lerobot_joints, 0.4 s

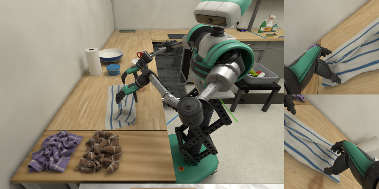R joints 56 47 -68 114 29 -70 61, 509 -111 994, 12 1 -99, 99 11 13, 70, tips 15 4 125, 21 89 125, 4 89 126, -13 90 121, -27 90 109. L joints 58 43 -70 114 23 -82 74, 508 112 996, 14 1 -99, -98 -12 -14, 96, tips 15 11 123, 21 -103 125, 4 -105 125, -13 -105 122, -28 -103 103. Torso joints 355. Base. Camera 397 856 1557, 2 -82 -57, -100 -2 -1
{"right_j1.pos": 56.4, "right_j2.pos": 46.9, "right_j3.pos": -68.3, "right_j4.pos": 114.2, "right_j5.pos": 28.9, "right_j6.pos": -70.2, "right_j7.pos": 60.5, "right_grip.pos": 73, "right_thumb_x.pos": 14.9, "right_thumb_y.pos": 4.2, "right_thumb_z.pos": 124.5, "right_index_x.pos": 21.0, "right_index_y.pos": 89.3, "right_index_z.pos": 125.2, "right_middle_x.pos": 4.3, "right_middle_y.pos": 89.2, "right_middle_z.pos": 125.7, "right_ring_x.pos": -13.0, "right_ring_y.pos": 89.8, "right_ring_z.pos": 121.3, "right_little_x.pos": -27.4, "right_little_y.pos": 90.0, "right_little_z.pos": 108.9, "left_j1.pos": 57.7, "left_j2.pos": 43.0, "left_j3.pos": -70.4, "left_j4.pos": 114.3, "left_j5.pos": 22.7, "left_j6.pos": -81.6, "left_j7.pos": 73.9, "left_grip.pos": 100, "left_thumb_x.pos": 14.6, "left_thumb_y.pos": 10.6, "left_thumb_z.pos": 123.5, "left_index_x.pos": 21.2, "left_index_y.pos": -103.1, "left_index_z.pos": 125.1, "left_middle_x.pos": 4.1, "left_middle_y.pos": -104.6, "left_middle_z.pos": 125.2, "left_ring_x.pos": -12.6, "left_ring_y.pos": -104.9, "left_ring_z.pos": 121.5, "left_little_x.pos": -28.2, "left_little_y.pos": -103.2, "left_little_z.pos": 103.0, "t1.pos": 354.5, "forward.pos": 0.0, "left.pos": 0.0, "turn_left.pos": 0.0}

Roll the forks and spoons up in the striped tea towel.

{"right_j1.pos": 56.1, "right_j2.pos": 46.1, "right_j3.pos": -68.5, "right_j4.pos": 112.9, "right_j5.pos": 30.8, "right_j6.pos": -71.2, "right_j7.pos": 60.0, "right_grip.pos": 73, "right_thumb_x.pos": 15.0, "right_thumb_y.pos": 4.3, "right_thumb_z.pos": 124.6, "right_index_x.pos": 21.5, "right_index_y.pos": 89.1, "right_index_z.pos": 125.8, "right_middle_x.pos": 4.3, "right_middle_y.pos": 89.4, "right_middle_z.pos": 125.8, "right_ring_x.pos": -13.0, "right_ring_y.pos": 89.8, "right_ring_z.pos": 121.3, "right_little_x.pos": -27.8, "right_little_y.pos": 91.7, "right_little_z.pos": 108.8, "left_j1.pos": 56.9, "left_j2.pos": 42.0, "left_j3.pos": -70.5, "left_j4.pos": 113.3, "left_j5.pos": 24.8, "left_j6.pos": -81.7, "left_j7.pos": 73.3, "left_grip.pos": 100, "left_thumb_x.pos": 14.8, "left_thumb_y.pos": 11.5, "left_thumb_z.pos": 123.7, "left_index_x.pos": 21.3, "left_index_y.pos": -103.5, "left_index_z.pos": 125.6, "left_middle_x.pos": 3.5, "left_middle_y.pos": -104.0, "left_middle_z.pos": 126.0, "left_ring_x.pos": -12.4, "left_ring_y.pos": -104.5, "left_ring_z.pos": 121.3, "left_little_x.pos": -27.9, "left_little_y.pos": -103.0, "left_little_z.pos": 102.6, "t1.pos": 354.5, "forward.pos": 0.0, "left.pos": 0.0, "turn_left.pos": 0.0}
